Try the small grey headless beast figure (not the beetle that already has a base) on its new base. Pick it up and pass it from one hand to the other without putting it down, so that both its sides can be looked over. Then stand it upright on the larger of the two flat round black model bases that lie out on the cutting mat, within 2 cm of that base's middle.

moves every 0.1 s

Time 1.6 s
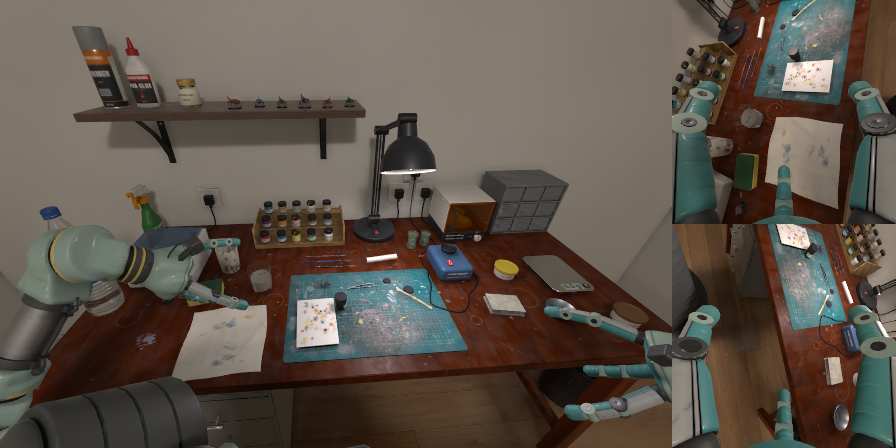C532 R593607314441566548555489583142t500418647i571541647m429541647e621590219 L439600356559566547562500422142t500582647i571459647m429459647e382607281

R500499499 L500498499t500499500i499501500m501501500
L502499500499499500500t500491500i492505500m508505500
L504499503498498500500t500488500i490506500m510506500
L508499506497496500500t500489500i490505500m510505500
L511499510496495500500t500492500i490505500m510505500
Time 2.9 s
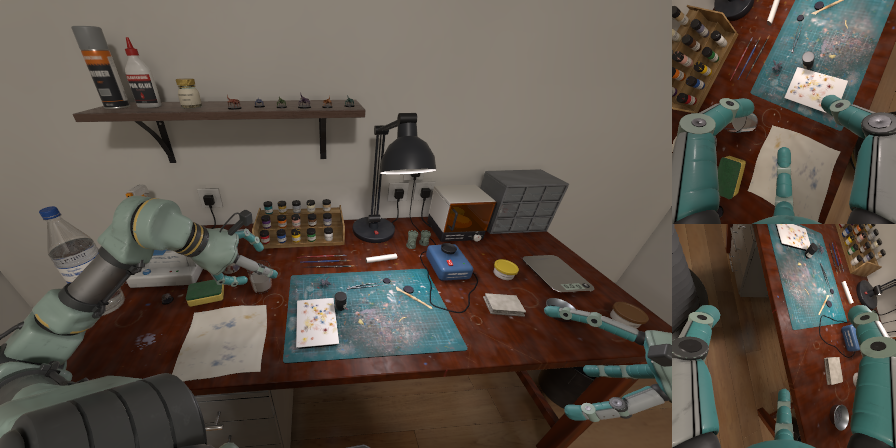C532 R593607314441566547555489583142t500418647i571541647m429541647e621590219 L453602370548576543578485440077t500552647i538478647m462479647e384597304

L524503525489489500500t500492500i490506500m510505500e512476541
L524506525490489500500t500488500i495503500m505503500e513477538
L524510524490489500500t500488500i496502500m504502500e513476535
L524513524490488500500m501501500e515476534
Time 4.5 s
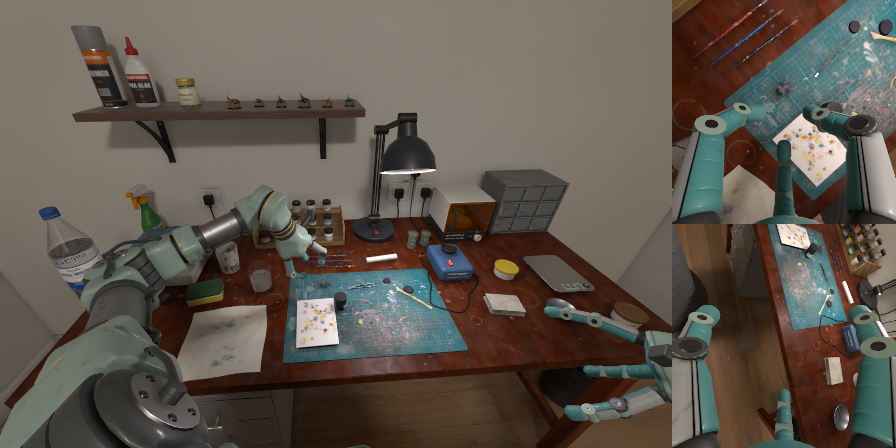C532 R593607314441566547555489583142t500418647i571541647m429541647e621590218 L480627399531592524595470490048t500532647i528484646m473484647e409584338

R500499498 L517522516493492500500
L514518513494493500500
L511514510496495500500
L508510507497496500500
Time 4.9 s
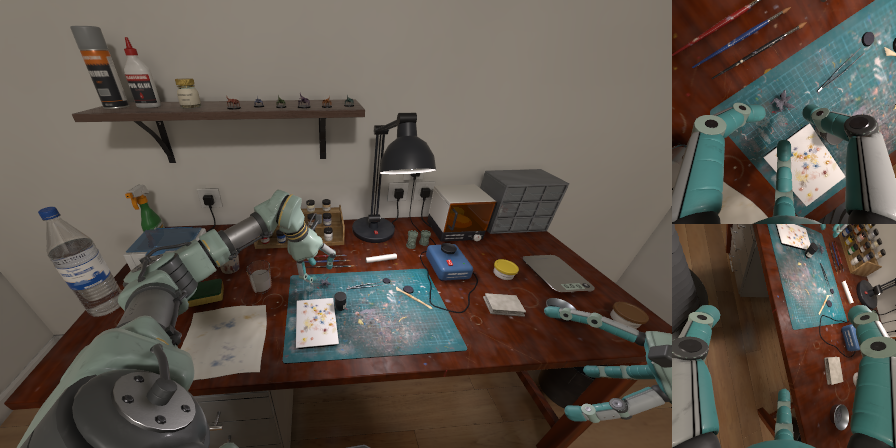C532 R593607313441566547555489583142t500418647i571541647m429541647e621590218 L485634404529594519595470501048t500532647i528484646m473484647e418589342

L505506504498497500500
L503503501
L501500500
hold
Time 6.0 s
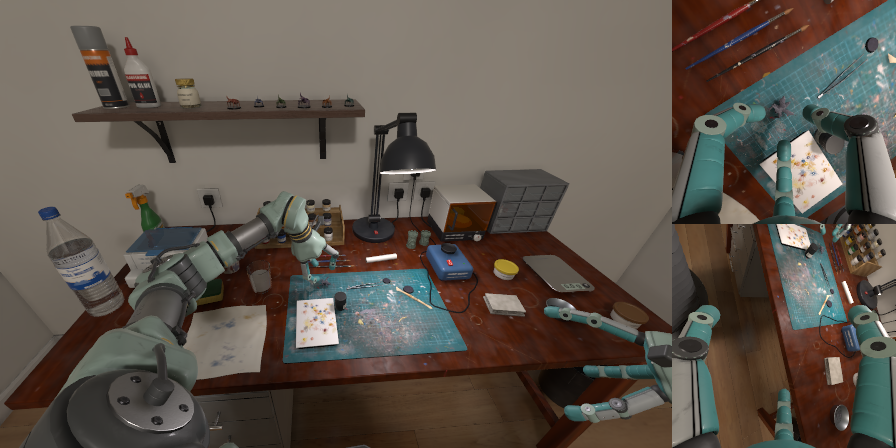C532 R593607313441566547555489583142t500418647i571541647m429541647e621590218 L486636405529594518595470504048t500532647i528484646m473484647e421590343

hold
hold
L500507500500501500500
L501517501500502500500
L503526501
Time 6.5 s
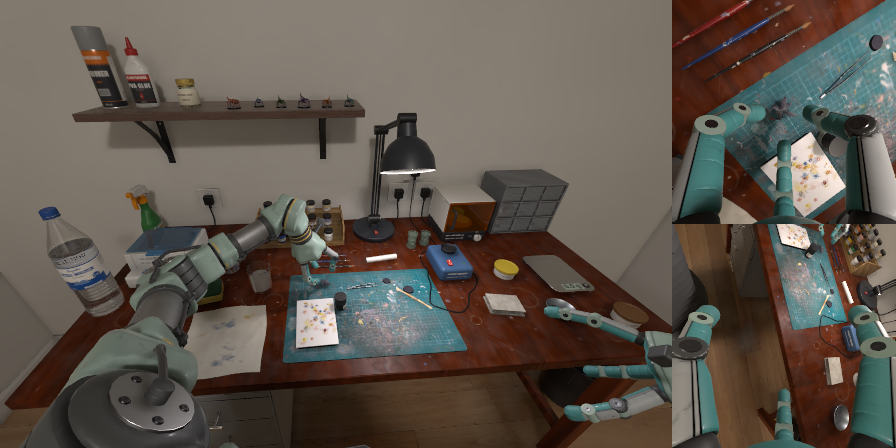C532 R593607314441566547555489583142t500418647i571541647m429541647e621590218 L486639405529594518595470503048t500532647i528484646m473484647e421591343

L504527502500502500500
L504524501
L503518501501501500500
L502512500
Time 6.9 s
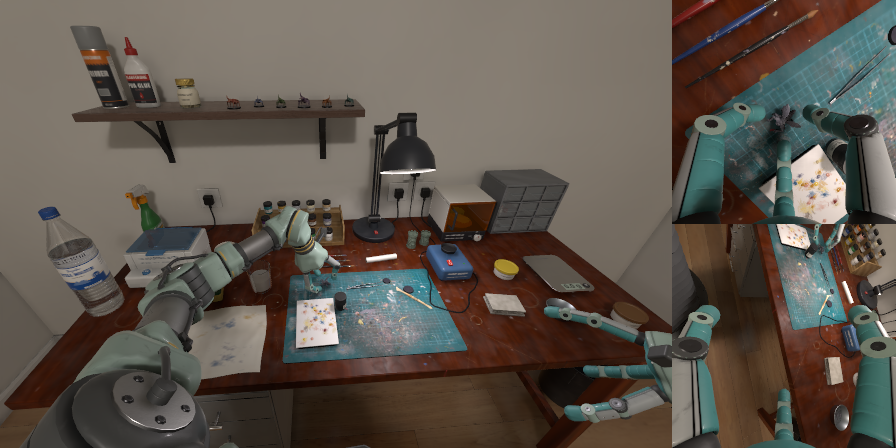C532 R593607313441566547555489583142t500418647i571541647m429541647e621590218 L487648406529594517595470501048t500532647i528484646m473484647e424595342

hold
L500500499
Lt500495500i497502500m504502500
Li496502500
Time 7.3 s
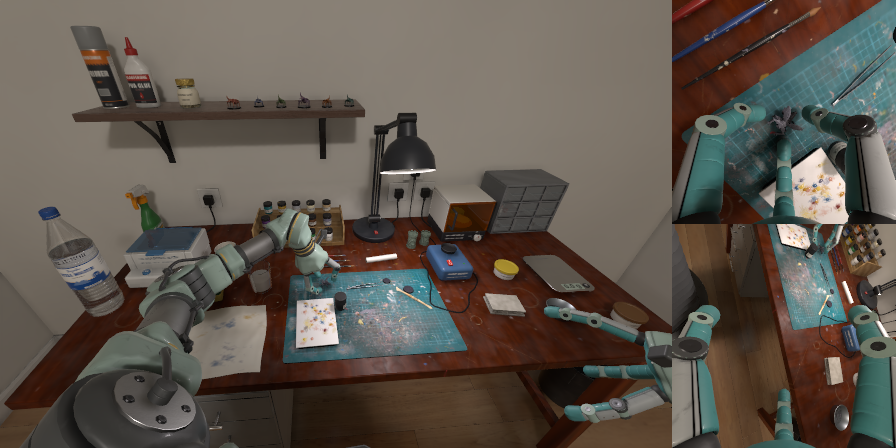C532 R593607313441566547555489583142t500418647i571541647m429541647e621590218 L487649406529594518595470501046t500531647i527484646m473485647e424596342

Lt500495500i496502500m504502500
Lt500495500i496502500m504502500
Lt500495500i496502500m504502500
Li496502500
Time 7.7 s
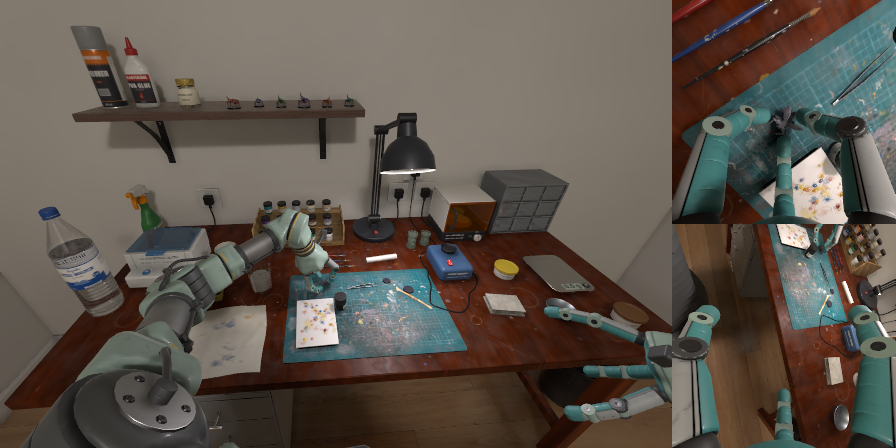C532 R593607313441566547555489583142t500418647i571541647m429541647e621590218 L487649406529594518595470501033t500523647i522487647m479488647e424596342

Lt500497499i496502499m504502499
Lt500499500i498501500m501501500
Lt500501500
L500499499t500501500
hold
L500500499
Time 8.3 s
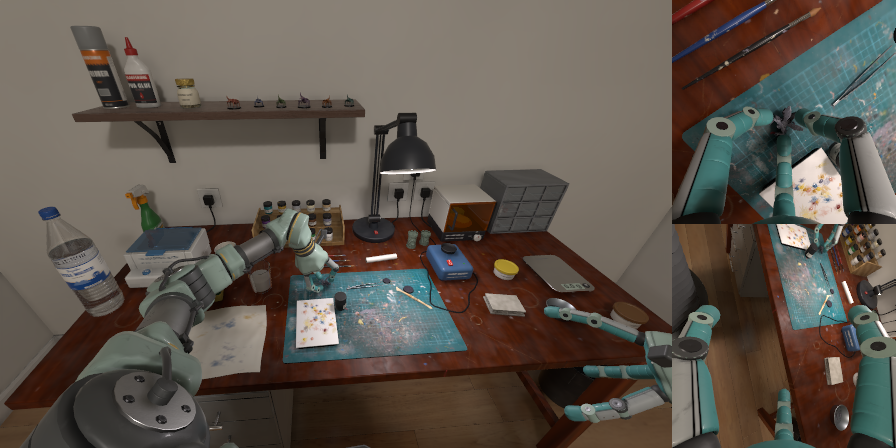C532 R593607313441566547555489583142t500418647i571541647m429541647e621590218 L487649406529594518595470501029t500523646i519488646m480489647e424596342

hold
L500500498t500496500i496503500m504502500
hold
Lt500496500i496503500m504502500
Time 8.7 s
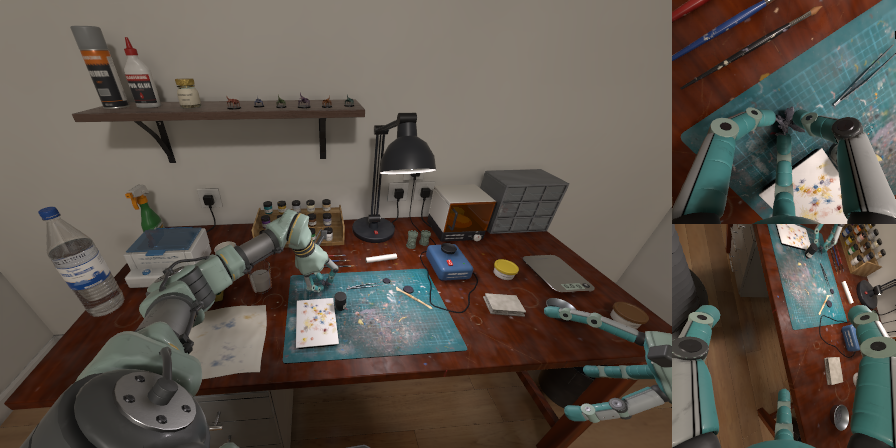C532 R593607313441566547555489583142t500418647i571541647m429541647e621590218 L487649406529594518595470501023t500519646i517490647m483490647e424596342

Lt500496500i499500500m505503500
Lt500499500i498501499m502501499
Lt500498499i494503498m504502498
L500499499i494503497
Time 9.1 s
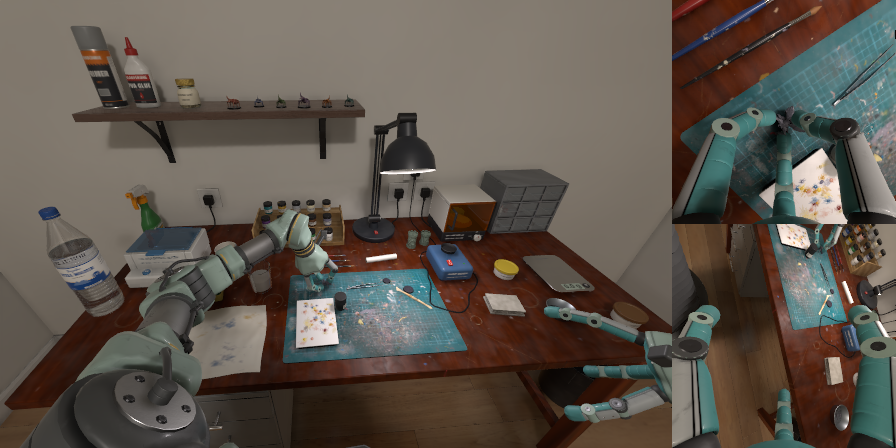C532 R593607314441566547555489583142t500418647i571541647m429541647e621590218 L487649406529594518595470501021t500518646i516491647m484491647e424596342

hold
Lm504501498
Li496502498
Lt500498499
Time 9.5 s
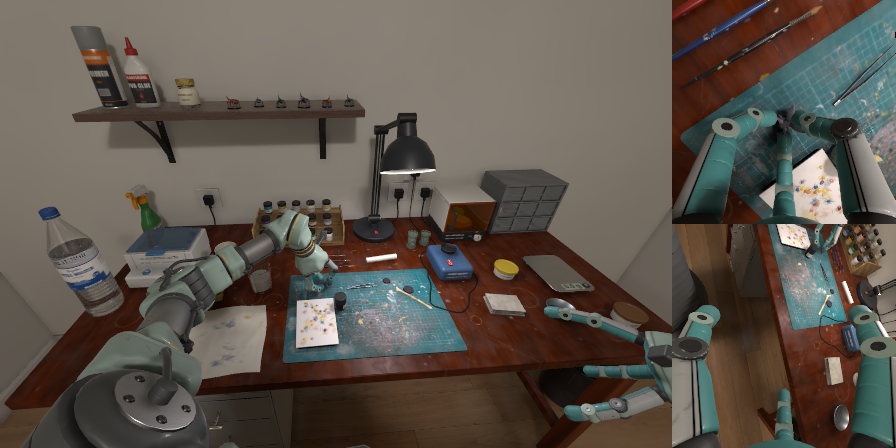C532 R593607314441566547555489583142t500418647i571541647m429541647e621590218 L487649406529594518595470501020t500518646i516491646m484492646e424596342

hold
hold
R500499499502498499500t500508500i493496500m507496500 L500499499500497500500
R500499499503496497500t500512500i490494500m510494500 L501499499500494500500
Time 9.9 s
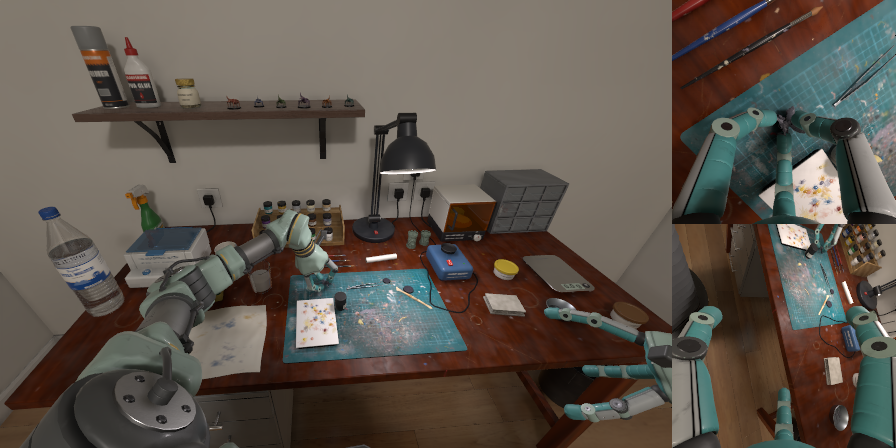C532 R593607314441566547554488583142t500420647i569540647m431540647e621590218 L487649406529594518595470501020t500518646i516491646m484491646e424596342

R499499499505493495500t500511500i490495500m510495500 L502499499500489500500e506507499
R499500499507491493500t500508499i491495499m509495499 L502499500500486500500
R499500499508488492500t500506500i491495500m509495500 L503499500500482500500
R498501500509486490500t500505500i491494500m509494500 L503499501500479500500
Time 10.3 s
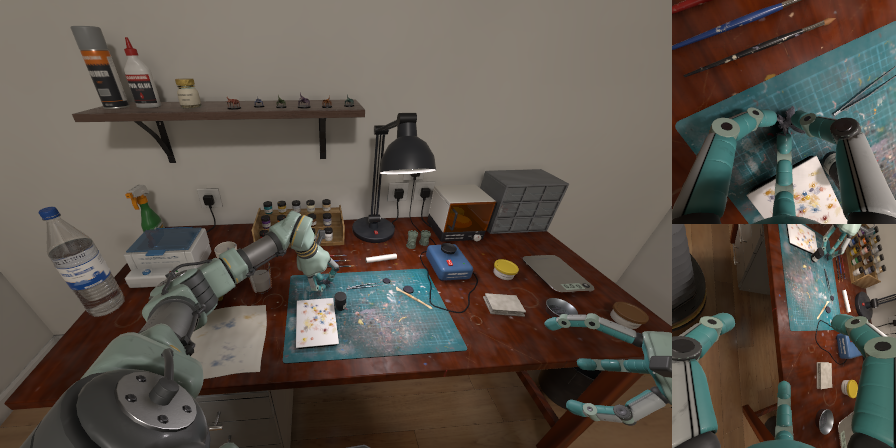C532 R593608314441567546543478587112t500434647i554532647m446532647e620590219 L488650407526594522594470518020t500518646i516491646m484491646e425598341

R498500500510484489500t500506500i490494500m510494500 L504499501500477500500e506498504
R498500500511484489500t500507500i490494500m510494500 L504499501500476500500e505493506
R498501500511484489500t500508500i490494500m510494500 L505499501500475500500e505488508
R498501500511484489500t500508500i490494500m510494500 L504499500500475500500e506488508
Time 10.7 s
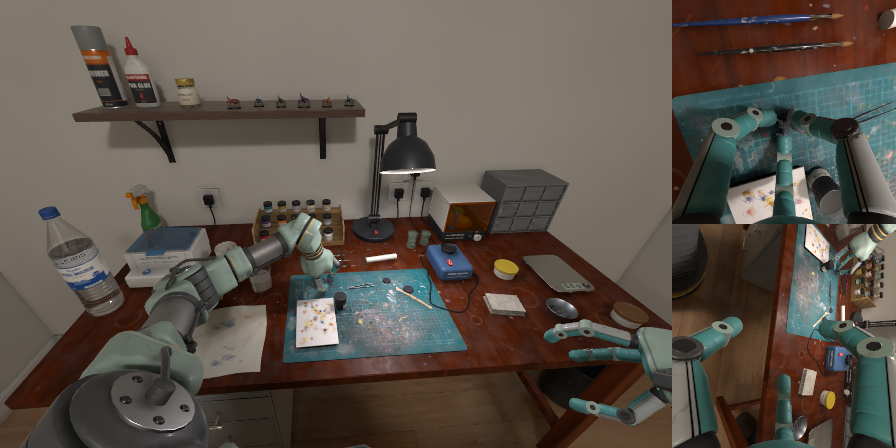C532 R592608314442569543523463590087t500443647i542524647m458524647e619591222 L489649408518594528585470543020t500518646i516491646m484491646e426596343

R497502500510484488500t500508500i490494500m510494500 L505499500500475500500e509488509
R498501501510484488500t500508500i489494500m511494500 L505499499500476500500e510488509
R498502500510484488500t500508500i490494500m510494500 L506499499500476500500e512488510
R498501501511484488500t500511500i495497500m505497500 L506499498500476500500e513488510
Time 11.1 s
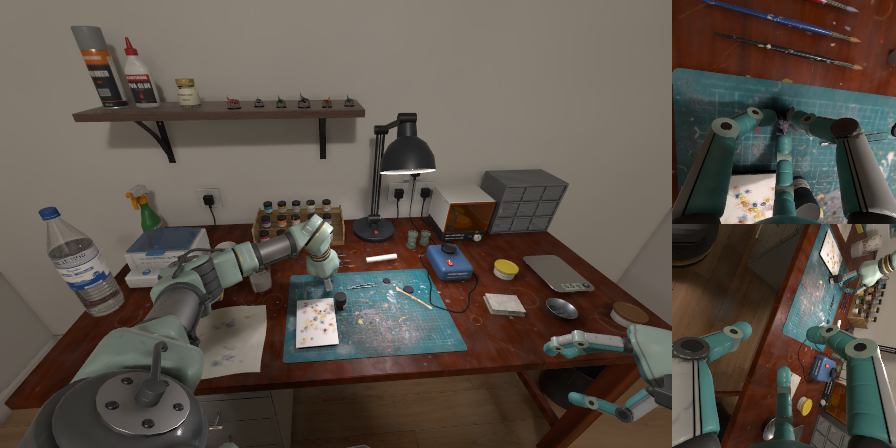C532 R592609315444572541501451587062t500453647i530517647m470517647e618592224 L491650408510594532570471565020t500518646i517491646m484491646e428592345

R497502500510484488500t500512500i496498500m504498500 L506499497500475500500e515488510
R497502500510484489500t500512500 L506499496500475500500e516488510
R497502500510484489500t500502499i494497498m506497498 L506499495500475500500e517488509
R497502500510484489500t500508497i486492495m514492495 L506499494500475500500e518489509
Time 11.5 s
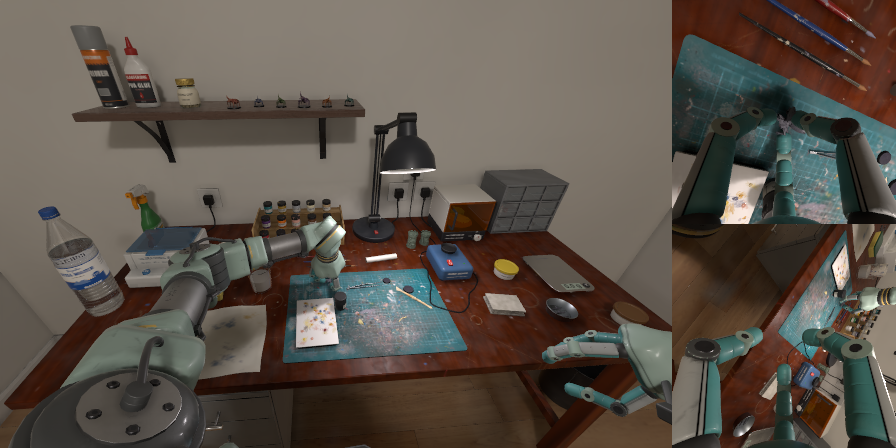C532 R591611315446575539479443579048t500464646i526515646m474515646e617593226 L492650407500594534550470582020t500518646i517492646m485491646e432588348

R497502501510484488500t500503499i497498499m503498499 L508499491500476500500i494500499m503500499e519488509
R496502501510484488500t500509499i494496498m506496498 L510499489500476500500e520488509
R497503501510484488500t500497501i506504502m494504502 L512498484500478500500e519489508
R497503500510484488500t500498501i507504502m493504502 L514498480500482500500e518490507
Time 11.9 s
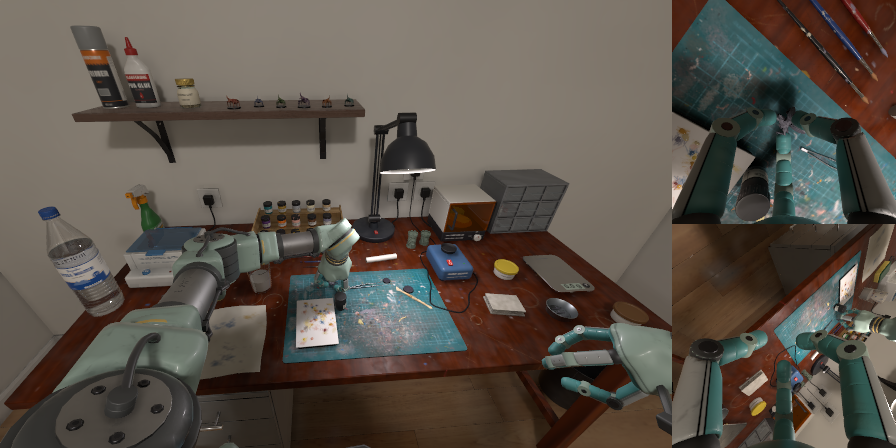C532 R590612316449577538459439568035t500471645i520512644m480512644e615594228 L494650405492594533529470591020t500518646i517491647m485491646e438583351

R497503500510484488500 L515499478500489500500e515490506
R496502501509484488500t500500501 L515499478e513492505
R496502501509484488500 L513499480500502500500e508495503
R496502501509483488500 L513499482500508500500
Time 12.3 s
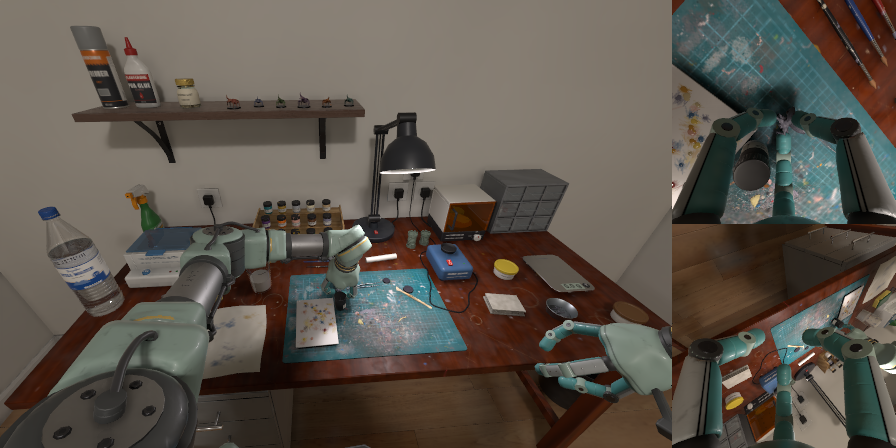C532 R589613316453580537438440550048t500468647i527516646m473516646e614595230 L499649397489594533521470593020t500518646i516491647m485491646e441580353

R496503501509483488500 L512499486500514500500
R496503501509483488500 L512499489500519500500
R496503501509484488500 L511499493500523500500
R496503501509484488500 L510499497500524500500
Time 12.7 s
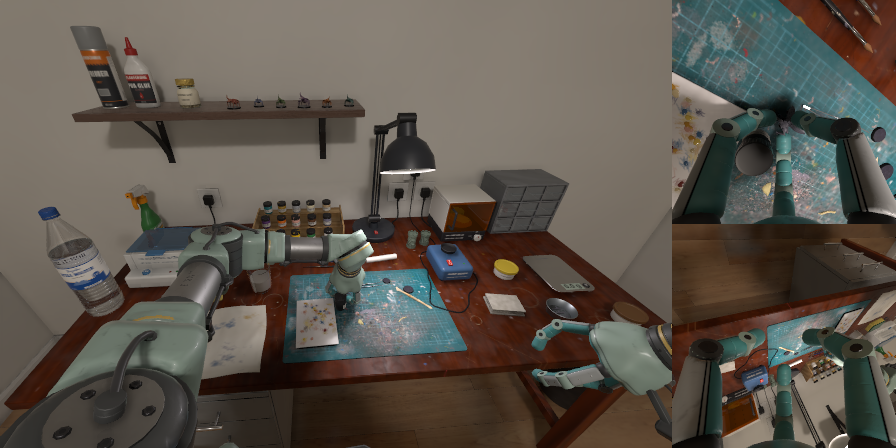C532 R588615317457582537424445534048t500468647i527516646m473516646e612597232 L503650394495594534537470588020t500518646i516491647m485491646e440580353

R495504501508483488500 L511498499500525500500
R495504501508483488500 L513498500500524500500i495502497m502501499
R496504501508483488500 L516498499500523499500
R496504501508483488500e491509507 L518498498500521499500
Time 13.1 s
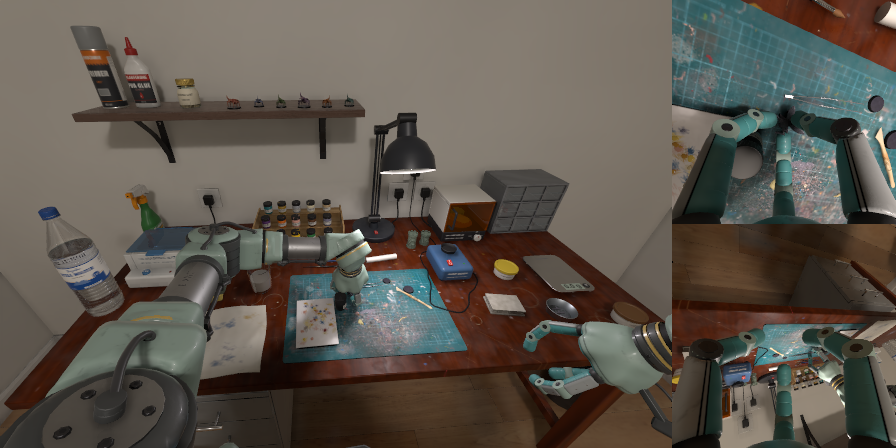C532 R586617318462585536411456510048t500468647i527516646m473516646e611598234 L508650394506594534562470572019t500518646i514491646m485491646e439580352

R496503501508484488500 L521498494500518499500
R495503501508483488500 L523498490500515500500
R496504501508484488500 L526499484500511500500
R496505501507483488500 L527500478500507500500
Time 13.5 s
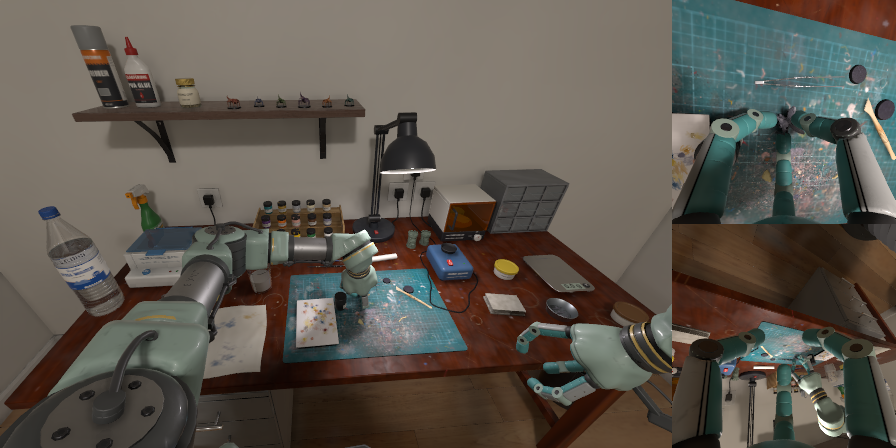C532 R585618319467587537406468489048t500468647i527516646m473516646e608601235 L516649391511594532573470561019t500518646i514491645m485491646e442580353

R496505501507483487500 L528500469500501500500t500497499i497503500m501501500
R495504501507483487500 L527499462500496500500
R494503501507483487500 L526498455500490500500
R495504501507483487500 L525498452500486500500
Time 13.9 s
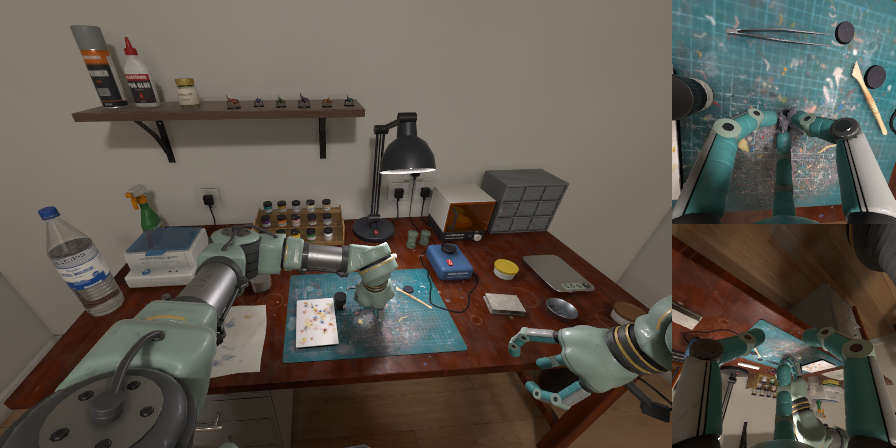C532 R583620320472588538406484469048t500468647i527516646m473516646e606603236 L524649379510594533570470564019t500518646i516492647m486492646e448582353

R495504501507483487500e489510505 L527499450500482500500t500498499m503502499e539500502
R496505501507484487500 L528500451499480500500e546493503
R495504501507484487500 L531500456499479500500e554488502
R496504501506484487500 L533500460499479500500e556486500
